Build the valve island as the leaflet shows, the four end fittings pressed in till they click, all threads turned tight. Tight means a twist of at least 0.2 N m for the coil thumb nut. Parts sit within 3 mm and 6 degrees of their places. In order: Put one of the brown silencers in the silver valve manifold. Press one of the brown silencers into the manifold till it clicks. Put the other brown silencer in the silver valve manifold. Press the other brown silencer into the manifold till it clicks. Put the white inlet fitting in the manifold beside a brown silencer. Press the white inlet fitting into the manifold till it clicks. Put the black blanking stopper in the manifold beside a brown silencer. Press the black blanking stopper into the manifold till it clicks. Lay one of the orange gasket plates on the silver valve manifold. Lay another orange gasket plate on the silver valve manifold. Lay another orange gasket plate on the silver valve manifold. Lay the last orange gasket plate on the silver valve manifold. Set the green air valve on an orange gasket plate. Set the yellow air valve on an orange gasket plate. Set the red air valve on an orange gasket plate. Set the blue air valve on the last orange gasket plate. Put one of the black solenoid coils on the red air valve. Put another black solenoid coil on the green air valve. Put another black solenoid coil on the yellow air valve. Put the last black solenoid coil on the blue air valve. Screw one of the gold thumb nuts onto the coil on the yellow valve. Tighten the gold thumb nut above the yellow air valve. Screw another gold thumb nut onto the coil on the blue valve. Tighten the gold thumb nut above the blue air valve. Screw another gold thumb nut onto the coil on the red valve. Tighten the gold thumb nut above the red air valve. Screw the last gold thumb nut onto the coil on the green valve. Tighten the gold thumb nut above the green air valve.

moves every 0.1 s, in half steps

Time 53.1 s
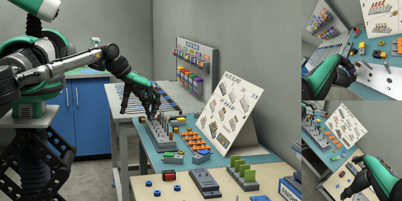C514 R490581547501600500591499542096t515488623i523606624m506606625r490540566l479539560e401548486 L498626674501600503442503419007t515464624i523442625m506441625r490457556l478458551e433566721

L499506504
L499506504
L499506504
L499506504
L500506502i499507498m500510495
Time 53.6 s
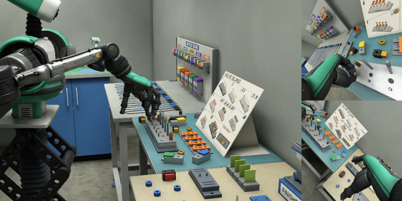C514 R490581547501600500591499542096t515488623i523606624m506606625r490540566l479539560e401548486 L497628675501600503442503419007t515464624i523442625m506441625r490457556l478458551e432566722

L500508498
L500508498
L500508498
hold
hold
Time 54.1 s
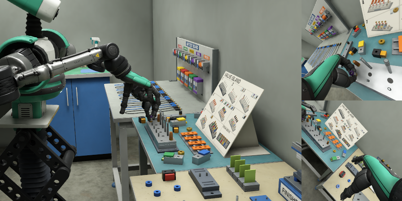C514 R490581547501600500591499542096t515488623i523606624m506606625r490540566l479539560e401548486 L498629675502600503442504419007t515464624i524443625m506442625r490457556l478458551e432567721

hold
Lt500488496i499504498m499507497
Lt500496499i500501500m500502499
Lt500501500i500499500m500499500
Lt500501500i500499500
Lt500502500i500498500m500498500
Lt500502500i500497500m500498500
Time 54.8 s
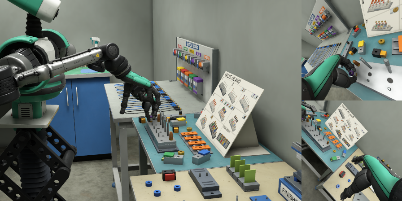C514 R490581547501600500591499542096t515488623i523606624m506606625r490540566l479539560e401548486 L498629675502600503442504419011t515466624i524441625m506440625r490457556l478458551e432567721

Lt500506500i500494500m500494500r500501501l500501501
Lt500510500i500490500m500489500r500502504l500500503
Lm500492500r500501504l500501504
Lr500501507l501502505
hold
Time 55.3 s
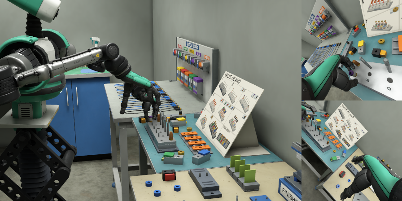C514 R490581547501600500591499542096t515488623i523606624m506606625r490540566l479539560e401548486 L498630675501600503442503419031t515476624i524430625m506430625r490459562l478460556e432567721

Lr500501505l501501502
Lr500500502l500500502
Lr500500502
Lr500500501
Ll501500501
L500496500
L500480500498500502500
L501464504496500501500l500501501
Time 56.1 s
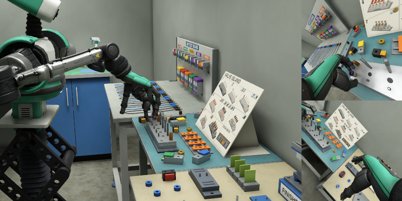C514 R490581547501600500591499542096t515488623i523606624m506606625r490540566l479539560e401548486 L498628675501600503442503419032t515477624i524430625m506430625r490460566l479460559e432566721

L509462514496500501500
L515472524496500501500
L519492527498500502500e496486507
L516510522
L510522512
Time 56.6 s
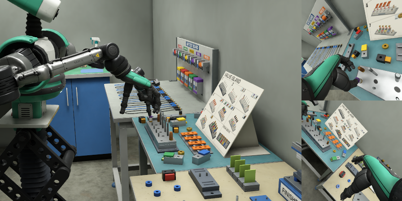C514 R490581547501600500591499542096t515488623i523606624m506606625r490540566l479539560e401547486 L501624679500600500441500419032t515477624i524430625m506430625r490460566l478461560e431563724

L503524505
L499532504
L499540504t502497500
L499540506t502496500
L497536505
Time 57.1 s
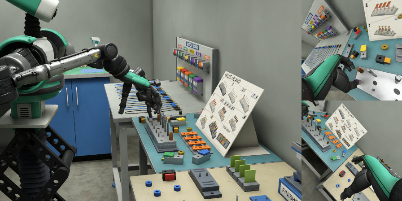C514 R489581546501600500591499542096t515488623i523606624m506606625r490540566l479539560e401547486 L502624679501600498441499419034t513479624i524430625m506430625r490460566l478461560e431564724

L498520508t504495501
L497502505t504495501
L491492494t503494501
L484490480
L481502473t501498500
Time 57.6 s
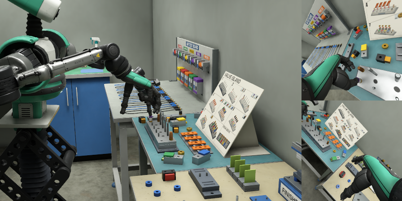C514 R490581547501600500591500542096t515488623i523606624m506606625r490540566l479539560e401548486 L500623678500600499442499419029t516474625i524430625m506430625r490460566l478461560e431564724

L483518476t499502499
L489534485
L497534495t498503500e504508493
L502524502
hold
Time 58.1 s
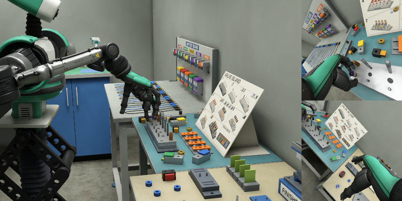C514 R490581547501600500591499542096t515488623i523606624m506606625r490540566l479539560e401547486 L498629675500600500442500419031t515476624i524430625m506430625r490460566l478461560e432566722

hold
hold
hold
L500500500
Lt500494500i500504501m500504501
hold
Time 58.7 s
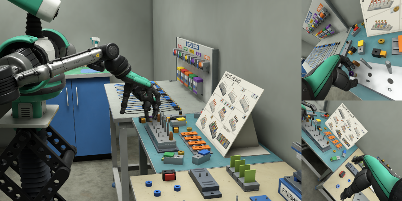C514 R490581547501600500591499542096t515488623i523606624m506606625r490540566l479539560e401547486 L498630675500600500442500419030t515476625i524431625m506430625r490460566l478461560e432566722

Lt500494500i500505500m500505500
Lt500495500i500507500m500506500
Lt500496500i500507500m500506500
Lt500495500i500506500m500505500
Lt500495500i499507500m500506500
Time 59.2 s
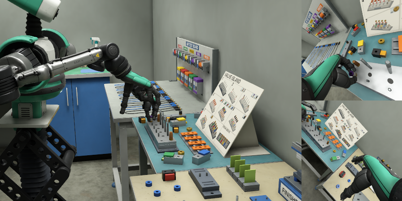C514 R490581547501600500591499542096t515488623i523606624m506606625r490540566l479539560e401547486 L498630675500600500442500419013t515468625i524440626m506439626r490460566l478461560e432566722

Lt500495500i500507500m500506500
Lt500500499i500507499m500501499
Lt500494498i499503498m500503498
Lt501486496i498504498m500505497r500500497l501499498
Lt502481494i498505497m500508496
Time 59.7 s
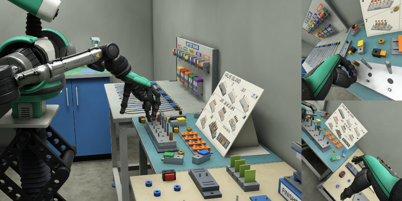C514 R490581547501600500591499542096t515488623i523606624m506606625r490540566l479539560e401547486 L498630675500600500441500419008t515466625i524445626m506441625r490460566l479461559e432566722

Lt502486496m500507497r500500497l501500497
L500496500i499506498r500500497l501500497
L500494500m499507497r500500497
L500492500r500500497l500500498
Lr500500497l500500498
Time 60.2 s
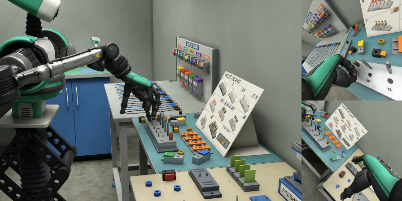C514 R490581547501600500591499542096t515488623i523606624m506606625r490540566l479539560e401547486 L498629675500600500442500419007t515465625i524445626m506441625r490460561l479460555e432566722

hold
Lr500499497l500499498
hold
hold
L500502500r500499499l500499498
L500504500
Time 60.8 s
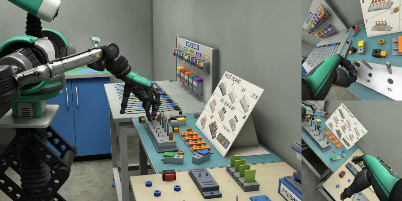C514 R490581547501600500591499542096t515488623i523606624m506606625r490540566l479539560e401547486 L498629675500600500442500419007t515465625i524445626m506441625r490459557l478459552e432566722

L500504500
L500504500r499499499
hold
hold
hold
Lt501493498i499503499m500503499
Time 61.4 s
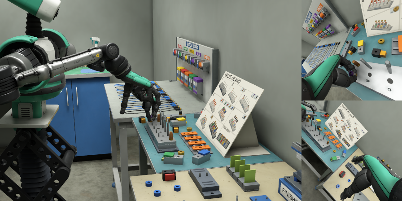C514 R490581547501600500591499542096t515488623i523606624m506606625r490540566l479539560e401547486 L498630675500600500442500419007t515465625i524445626m506441625r490458556l478459551e432566722

Lt500499500i500501500m500501500
Lt500501500i500499500m500499500
Lt500502500i500498500m500498500
Lt500502500i500497500m500498500
Lt500502500i500497500m500497500
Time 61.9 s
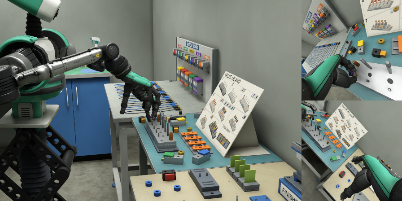C514 R490581547501600500591499542096t515488623i523606624m506606625r490540566l479539560e401547486 L498630675500600500442500419013t515468625i524442626m506439626r490458556l478459551e432566722

Lt500507500i500490500m500492500r500500503l500500502
Lt500509500i500488500m500490500r500501504l500501503
Lm500493500r501503505l501502506
Li499495500r500501506
Ll500500503
